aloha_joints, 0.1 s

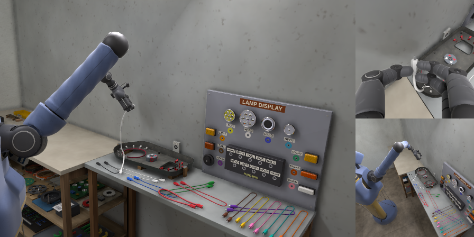R joints -19 139 11 105 -72 1 -50, 721 -700 324, 23 -59 -78, -96 -2 -27, 4, tips 0 -15 159, 15 13 160, -15 12 160. Torso joints 593. Base. Camera -1272 -596 832, 94 -19 -28, -19 -98 4
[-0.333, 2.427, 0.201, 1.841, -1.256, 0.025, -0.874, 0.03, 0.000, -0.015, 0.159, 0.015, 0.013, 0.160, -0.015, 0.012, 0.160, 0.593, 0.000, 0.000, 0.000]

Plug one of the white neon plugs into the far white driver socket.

[-0.326, 2.381, 0.208, 1.828, -1.243, 0.059, -0.824, 0.00, 0.000, 0.001, 0.150, 0.015, -0.003, 0.150, -0.015, -0.003, 0.151, 0.593, 0.000, 0.000, 0.000]
